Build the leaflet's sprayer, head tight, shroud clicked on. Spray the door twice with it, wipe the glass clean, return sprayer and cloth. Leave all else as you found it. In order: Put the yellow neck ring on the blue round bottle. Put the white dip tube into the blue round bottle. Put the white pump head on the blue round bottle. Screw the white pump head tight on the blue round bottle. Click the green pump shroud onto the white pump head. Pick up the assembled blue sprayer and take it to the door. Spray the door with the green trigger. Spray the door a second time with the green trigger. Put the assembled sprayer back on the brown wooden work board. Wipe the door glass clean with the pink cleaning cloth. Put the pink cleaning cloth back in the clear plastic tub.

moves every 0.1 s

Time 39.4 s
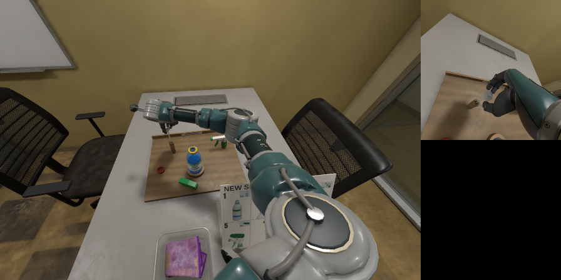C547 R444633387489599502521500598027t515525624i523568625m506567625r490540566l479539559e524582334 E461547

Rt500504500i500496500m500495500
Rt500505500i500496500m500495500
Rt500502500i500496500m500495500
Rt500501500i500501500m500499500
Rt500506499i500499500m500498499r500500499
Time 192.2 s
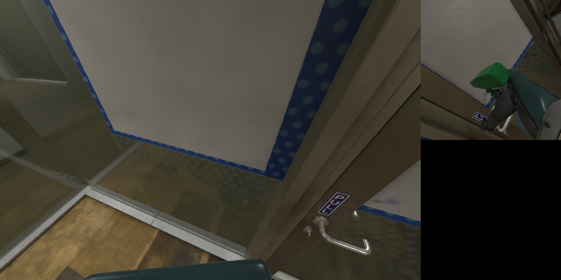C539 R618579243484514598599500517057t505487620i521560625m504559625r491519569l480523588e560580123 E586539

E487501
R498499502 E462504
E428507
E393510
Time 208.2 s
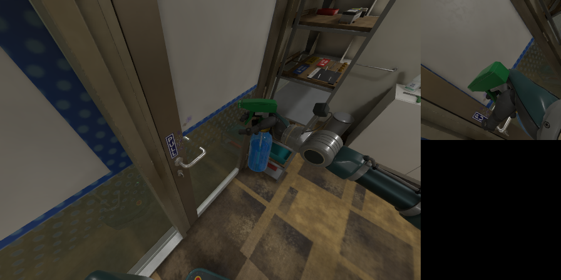C545 R526575343403514520520500598039t504490620i519541615m505547620r491518568l476517573e617577245 E517546

hold
B501498498
B502495494
B504490488
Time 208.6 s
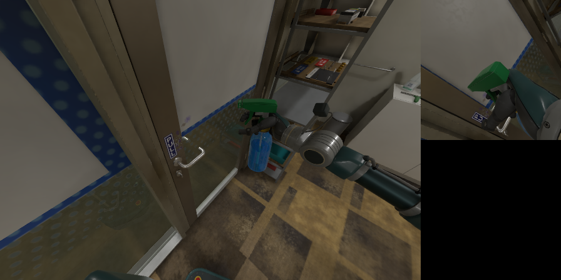C545 R526575343403514520520500598039t504490620i519541615m505547620r491518568l476517573e617577245 E517546

B506486483
B508482479
B510478474
B511474470
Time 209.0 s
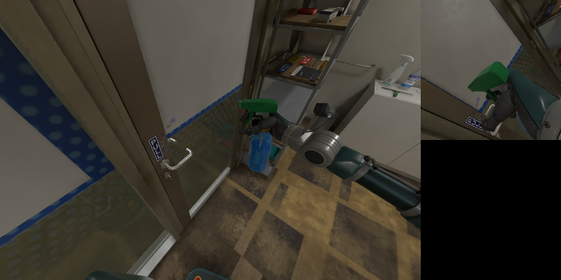C545 R526575343403514520521500598039t504490620i519541615m505547620r491518568l476517573e616576246 E517546

B513471465
B514467461
R497499498 B515464457
B516460453
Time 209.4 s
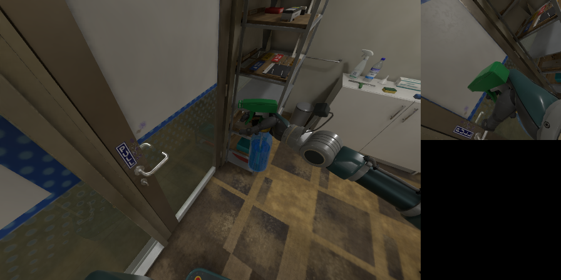C545 R526576343403514520520500598039t504490620i519541615m505547620r491518568l476517573e615576246 E517546

B518457450
B519454446
B519452443
B520450440
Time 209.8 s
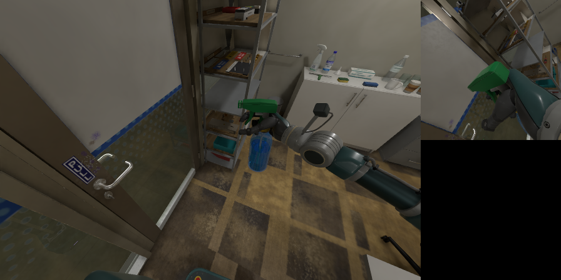C545 R526576343403514520520500598039t504490620i519541615m505547620r491518568l476517573e614577246 E517546

R497499497500500498500 B521447438
R497499498 B522445436
R498499499 B522444435
B522443433
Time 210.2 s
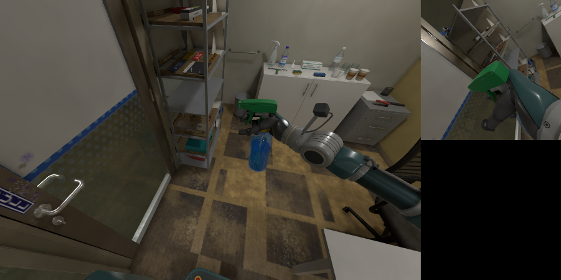C545 R526576343403514520520500598039t504490620i519541615m505547620r491518568l476517573e613576247 E517546

B523442432
B523441431
B523440430
B523440430
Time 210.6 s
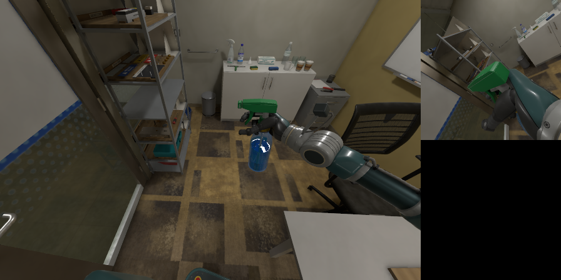C545 R526576343403514520520500598039t504490620i519541615m505547620r491518568l476517573e613576247 E517545

B523441430
B523442432
B523442433
B522443434
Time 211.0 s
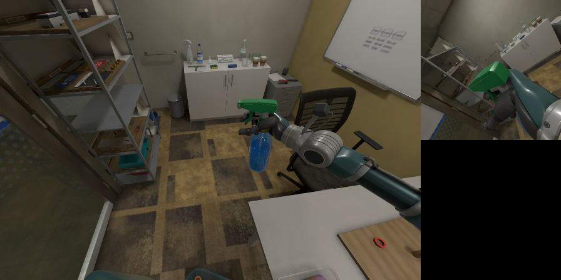C545 R526576343403514520520500598039t504490620i519541615m505547620r491518568l476517573e613576247 E517546

B522445435
B521447437
B521449440
B519451442
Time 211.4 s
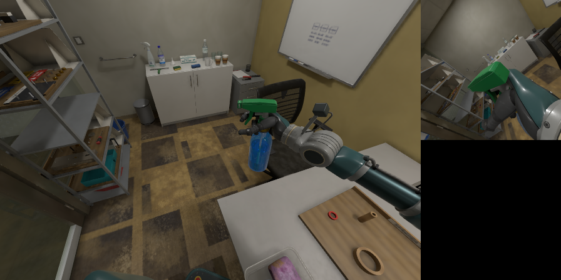C545 R525576343403514520520500598039t504490620i519541615m505547620r491518568l476517573e613576247 E517546

B519453445
B518456448
B517459452
B515463456
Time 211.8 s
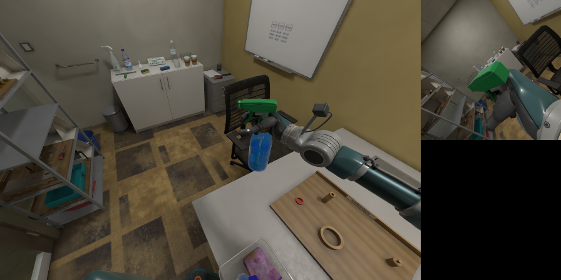C545 R525576343403514520520500598039t504490620i519541615m505547620r491518568l476517573e614577246 E517546

B514466460
B513470464
B512473468
B510477472
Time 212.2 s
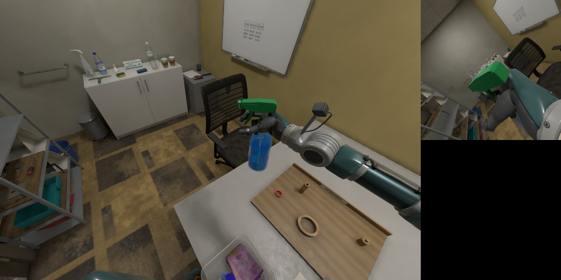C545 R525576343403514520520500598039t504490620i519541615m505547620r491518568l476517573e615577246 E517546

B509481477
B507485482
B505489487
B503493492
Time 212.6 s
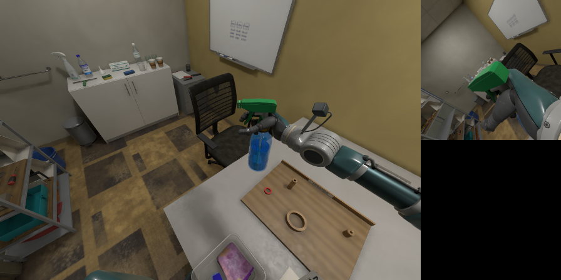C545 R525576343403514520520500598039t504490620i519541615m505547620r491518568l476517573e616577246 E517546

hold
hold
hold
hold
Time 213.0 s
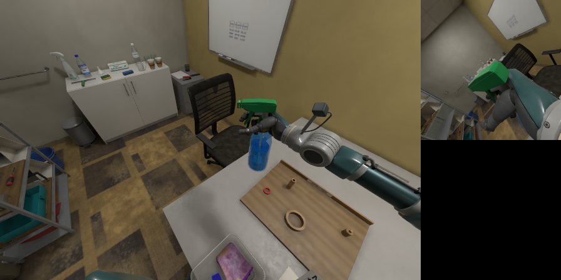C545 R525576343403514520520500598039t504490620i519541615m505547620r491518568l476517573e617577245 E517546

hold
hold
E490503
E467510
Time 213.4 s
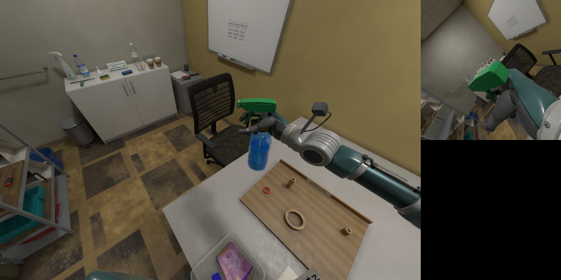C546 R524576344403514519519500598039t504490620i519541615m505547620r491518568l476517573e617576247 E516546

E434520
E399531
E373539
E360543
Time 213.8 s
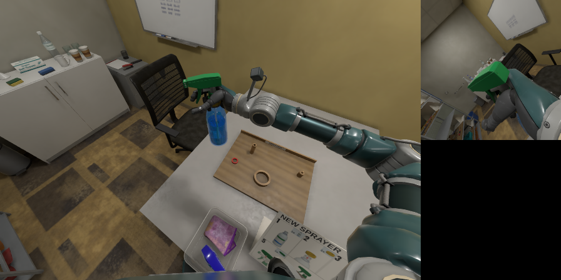C553 R477573345403514480480500598039t504490620i519541615m505547620r491518568l476517573e600574291 E494553

E362543
E380537
E411527
hold
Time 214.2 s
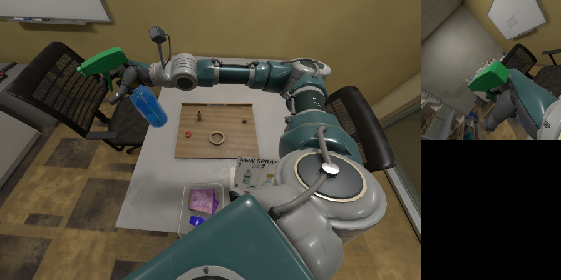C561 R428570325421514440439500579039t504490620i519541615m505547620r491518568l476517573e562571330 E468561

hold
hold
hold
hold
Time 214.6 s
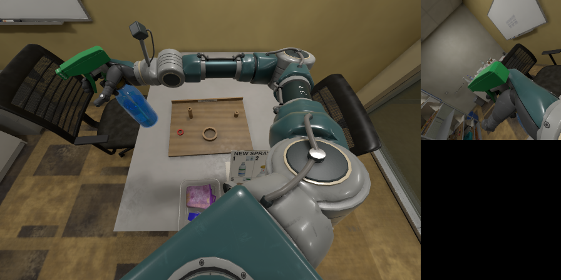C562 R420569319427514434433500574039t504490620i519541615m505547620r491518568l476517573e553570335 E463562

hold
hold
R506506501501502499500
R514514506501504500500
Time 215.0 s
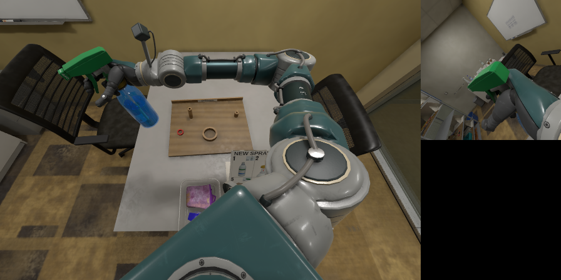C562 R422571320426514435434500575039t504490620i519541615m505547620r491518568l476517573e555571335 E463562

R525526513501506501500
R532532517502507502500
R535537520502508501500
R535538520502509502500
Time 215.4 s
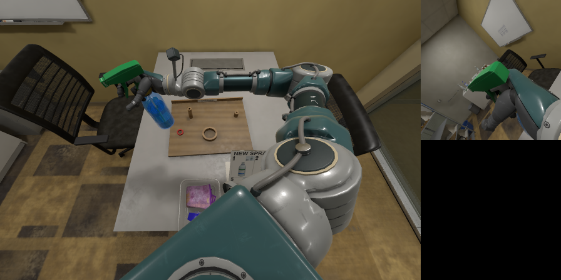C562 R432582328420513442441497580039t504490620i519541615m505547620r491518568l476517573e566576329 E463562

R534539520501509502500
R534539519501509502500
R534537520502509502500
R535538520502509501500
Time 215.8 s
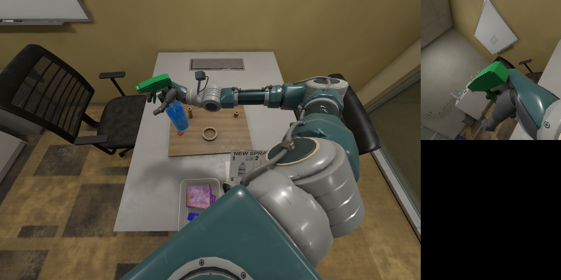C562 R448600338412510454453493588039t504490620i519541615m505547620r491518568l476517573e577580321 E463562

R535538521502509501500
R535539521501509502500
R535539521501509502500
R535539521501509502500
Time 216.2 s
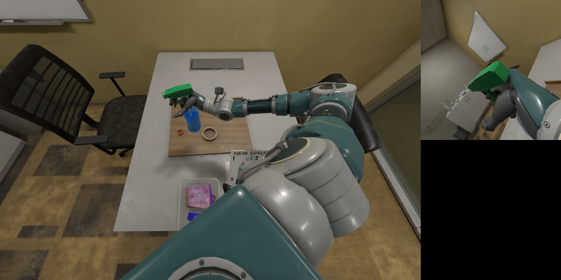C562 R462616348407507465464490593039t504490620i519541615m505547620r491518568l476517573e582581316 E463562

R535538521502509502500
R534538520502509502500
R534538521501509501500
R533538520501508501500
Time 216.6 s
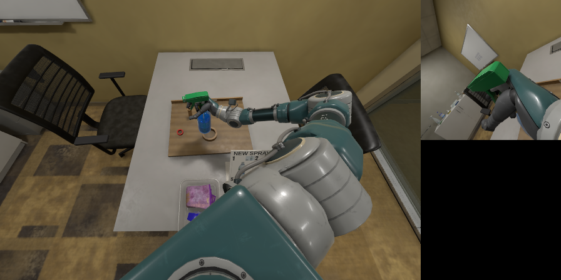C562 R476632358403504477476487596039t504490620i519541615m505547620r491518568l476517573e583585313 E463562

R527535516501507501500
R518530510501505501500
R508524504
R502519500
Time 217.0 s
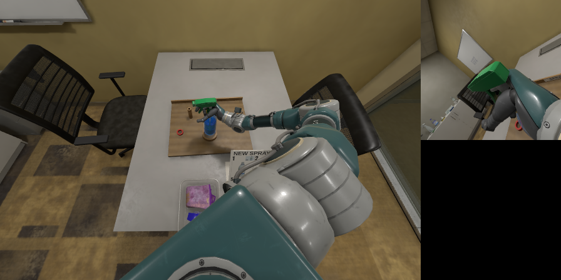C562 R483643362402502482482486597039t504490620i519541615m505547620r491518568l476517573e580592312 E463562

R499512499
R499506499
R500501499
hold
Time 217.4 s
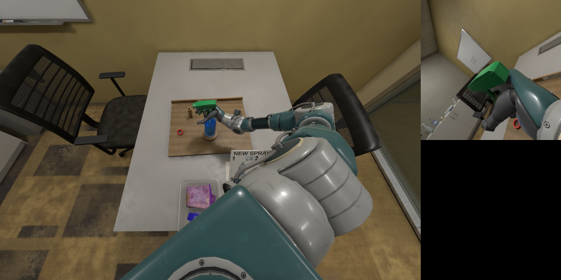C562 R483647362402502482482486597039t504490620i519541615m505547620r491518568l476517573e578595311 E463562

hold
hold
hold
hold
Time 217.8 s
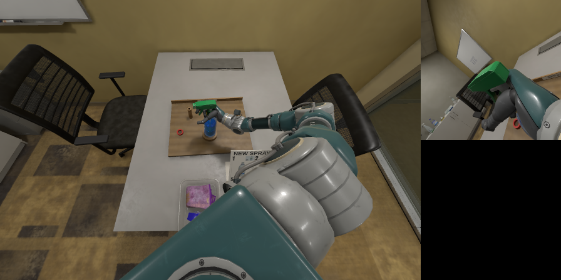C562 R483647362402502482482486597039t504490620i519541615m505547620r491518568l476517573e578595311 E463562

hold
R500498500
R501498501
hold
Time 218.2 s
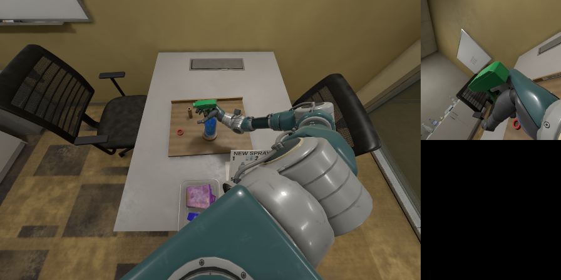C562 R483647363402502482482486597039t504490620i519541615m505547620r491518568l476517573e578595311 E463562

R500498499
hold
hold
hold
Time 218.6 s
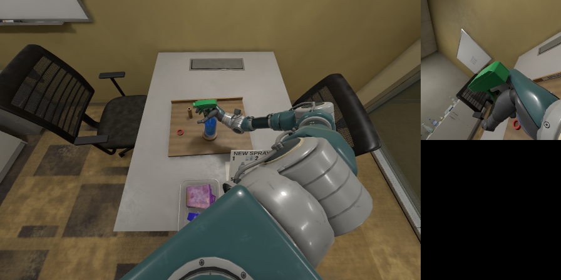C562 R483647363402502482482486597039t504490620i519541615m505547620r491518568l476517573e578595311 E463562

R498502494
R496506491501500498500
R496508491
R498506496
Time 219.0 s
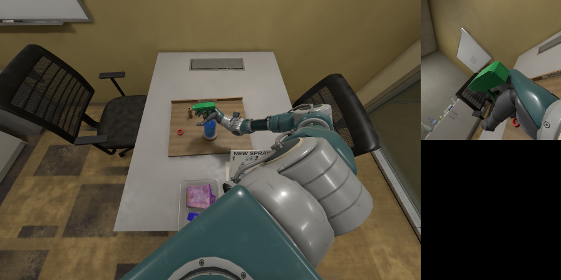C562 R482649361402503482482486597039t504490620i519541615m505547620r491518568l476517573e578596311 E463562

R499506500501500499500i500507505m500500503l501499496
R499506502i500509506l501499495
R499506503i501511506
R500506502i502506504m500500501l501499495
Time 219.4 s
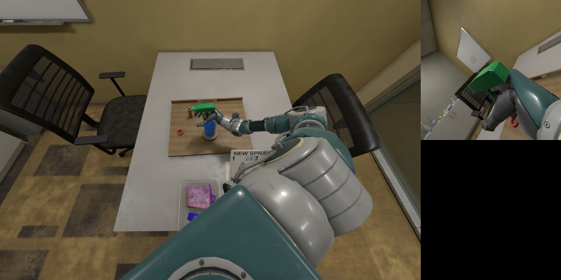C562 R482652362402503482482485597043t504490620i519549621m505547623r491519568l476517572e575598311 E463562

R500507500
R500507498i500500502
hold
R500501498
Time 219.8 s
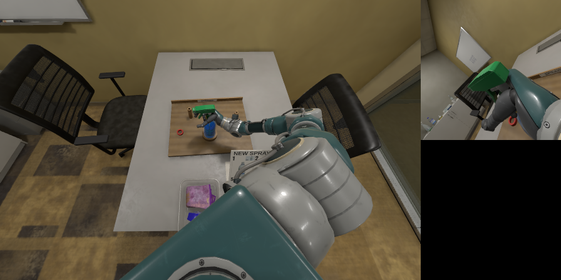C562 R482655362402503482482485597045t504490620i520552624m505547624r491519568l476518571e573600310 E463562

R500499498
hold
hold
hold
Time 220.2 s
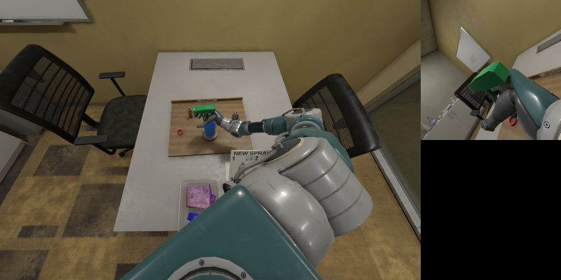C562 R482655362402503482482485597045t504490620i520552624m505547624r491519568l476518571e573601310 E463562

R500501498
R500504498
R499508498
R499509498
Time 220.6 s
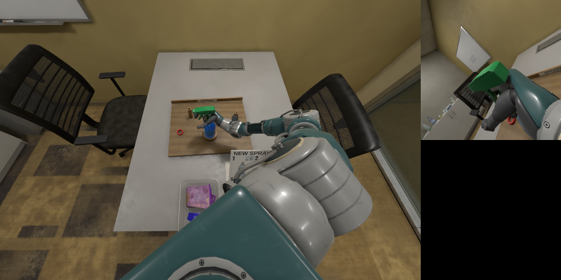C562 R482658362402503482482485597045t504490620i520552624m505547624r491519568l476518571e572602310 E463562

R500507498
R500503498
hold
R500501498
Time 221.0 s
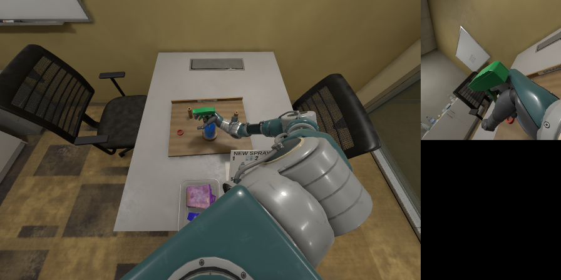C562 R482659362402504482482485597045t504490620i520552624m505547624r491519568l476518571e571603310 E463562

hold
hold
hold
R500501498500501501500i500504501m500501500l501499497
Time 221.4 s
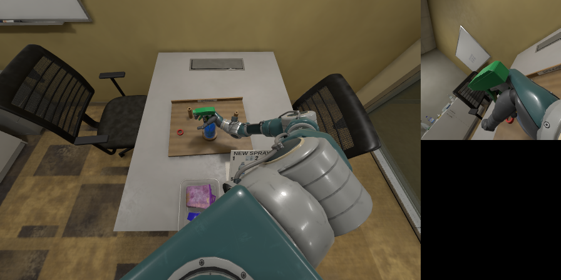C562 R482659363402504482481485597045t504490620i520552624m505547624r491519568l476518571e571603310 E463562

Rt502500501i501517504m500510503r499502500l501499498
Rt506500503i501535505m500525506r499510524l503504511
R500501498499500501500t509499503i501541501m499543504r498545552l504533535
Rt509499502i500537496m499549499r498571551l500564536
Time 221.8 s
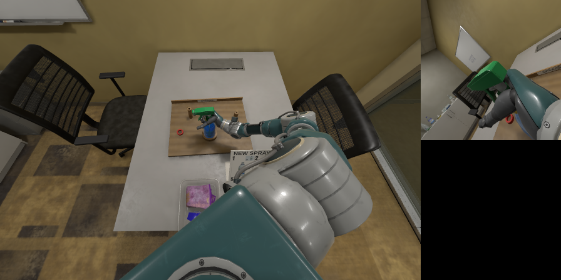C562 R482660363402504482482485597074t510489622i521585629m505571629r490528593l479524585e571603310 E463562

Rr498572530l494575520
Rr499546505
Rr499519498
Rt500499500r499511498l498510495
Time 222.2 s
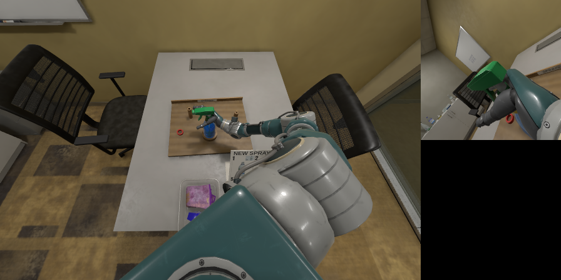C562 R482660363402504482482485597096t515488623i521605625m504606626r488600623l474598606e570604310 E463562

Rl498507496
Rr500505499
R500499498t500505502i500498501m500498500r500499499l499500500
R506499498i500495501m500496500r500496500
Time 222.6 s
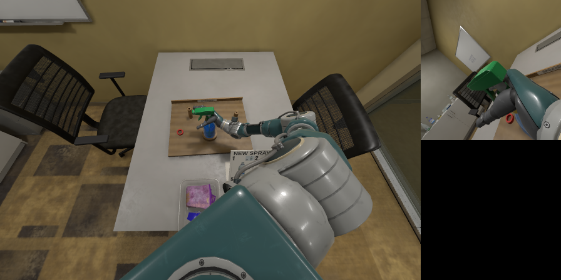C562 R482660363402504482482485597096t515489623i521604625m504605626r487605622l473600605e571603310 E463562

R515499499r500495500e504495502
R528500500t500499500i500497500m500496500r500496500
R537499502t500503501i500499500m500501500r500497500
R543500502t500512502i500495501m500498500
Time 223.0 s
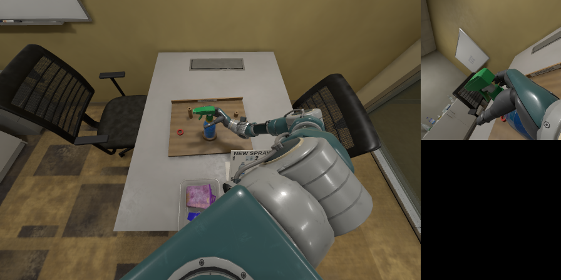C562 R494660363402503483482485597093t515493624i521599625m504602626r487600622l473598606e574601310 E463562

R543498502t500503500i500499500m500500499
R542496501t500507502i500495501m500497500
R538492501t500495499i500503500m500499500
R528478501i500502499m500499500
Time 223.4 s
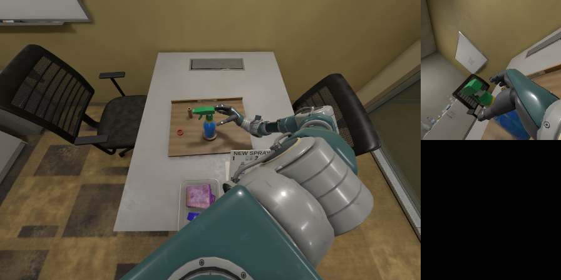C562 R510658365402503483482485597086t515497626i521598626m504600625r487600622l473598606e579596309 E463562

R516462500i500503499
R506447499t500498499
R502441498
R500438498
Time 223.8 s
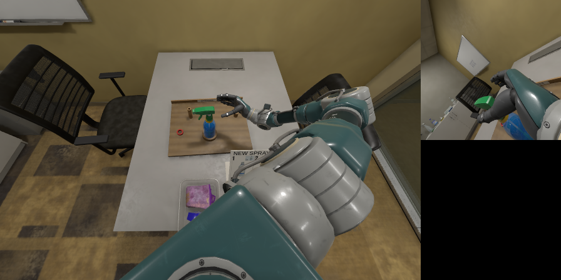C562 R513637365402503483482485597089t515495625i521599625m504599625r487600622l473598606e589580310 E463562

R500439498
R500443499
R500450499
R500464498
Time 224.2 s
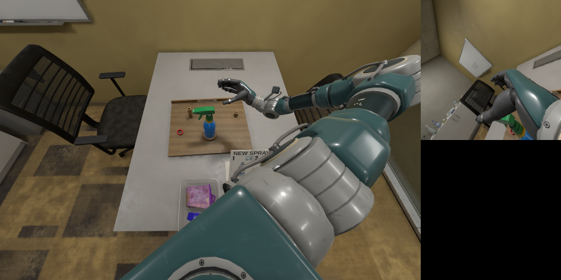C562 R513615365402503482482485597090t515494624i521599625m504599625r487600622l473598606e595560310 E463562

R500479498
R500491499
R499497499
hold
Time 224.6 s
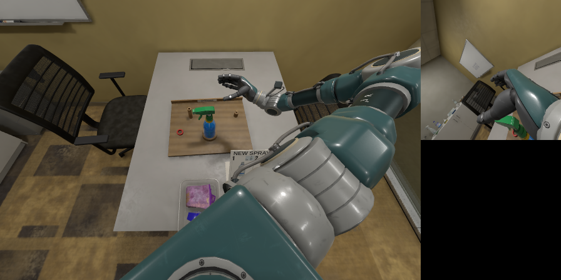C562 R513612365402503482482485597090t515494624i521599625m504599625r487600622l473598606e596555309 E463562

hold
hold
R500499498 B500501499
B500505499
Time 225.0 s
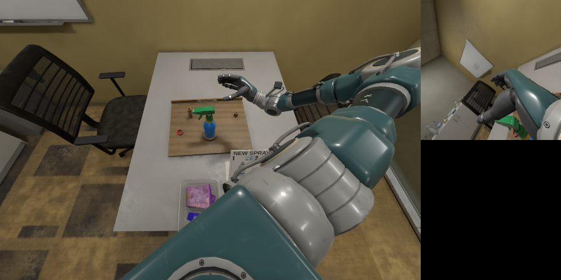C562 R513612365402503482482485597090t515494624i521599625m504599625r487600622l473598606e596555309 E463562

B501513499
B501522498
B502531497
B502538497
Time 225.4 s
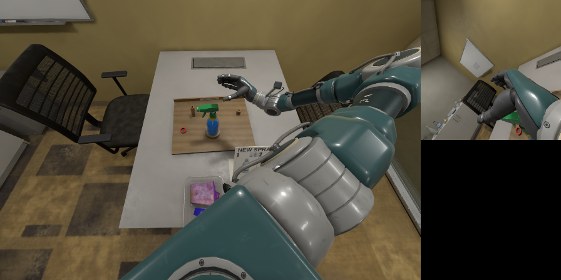C562 R512612364402503482482485597090t515494624i521599625m504599625r487600622l473598606e597555310 E463562

B502545497
B502551496
B503556495
B503561495
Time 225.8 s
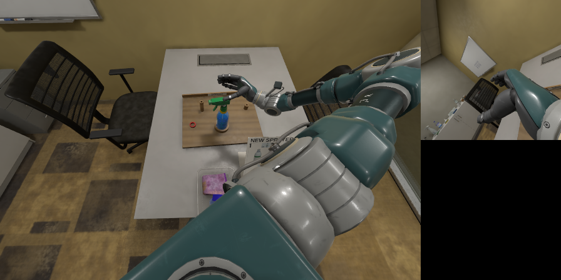C562 R512612365402503482482485597090t515494624i521599625m504599625r487600622l473598606e598555311 E463562

B503566495
B503571494
B504574493
B504576493
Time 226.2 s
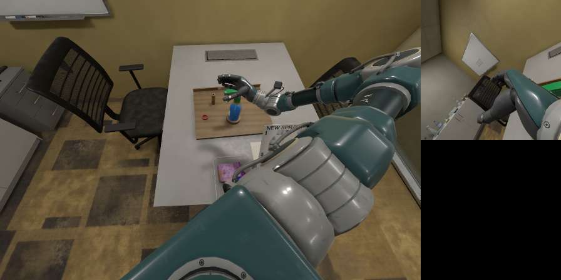C562 R512612365402503482482485597090t515494624i521599625m504599625r487600622l473598606e596555309 E463562

B504577494
B504577494
B504577494
B504576493
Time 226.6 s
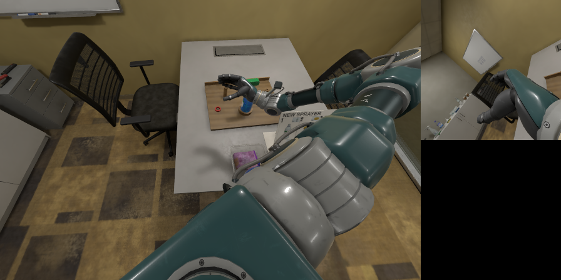C562 R513612365402503482482485597090t515494624i521599625m504599625r487600622l473598606e596555309 E463562

B504574494
B503571494
B503568495
B503564494
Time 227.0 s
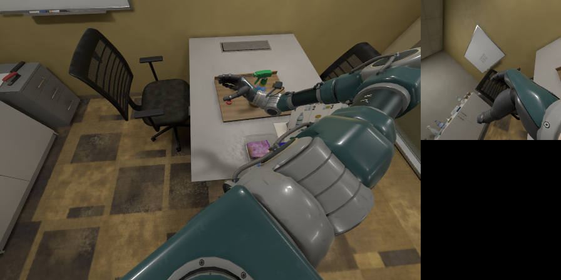C562 R513612365402503482482485597090t515494624i521599625m504599625r487600622l473598606e599555312 E463562

B503558495
B503552495
B502546496
B502540497
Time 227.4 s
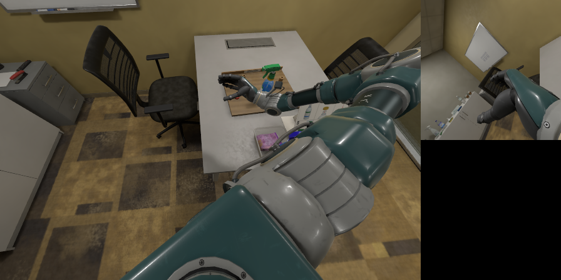C562 R513612365402503482482485597090t515494624i521599625m504599625r487600622l473598606e598555311 E463562

B501533498
B501525498
B501517498
B501508499
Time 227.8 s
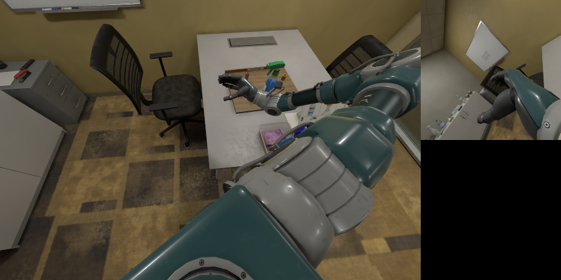C562 R513612365402503482482485597090t515494624i521599625m504599625r487600622l473598606e597555310 E463562

hold
hold
hold
hold
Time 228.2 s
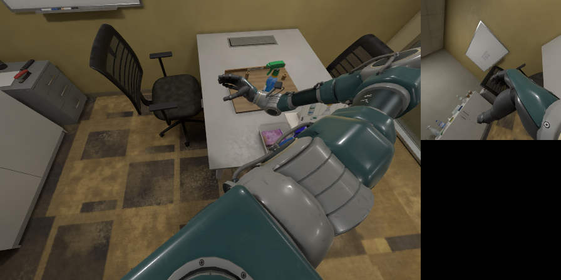C562 R513612365402503482482485597090t515494624i521599625m504599625r487600622l473598606e596555309 E463562

hold
hold
hold
hold
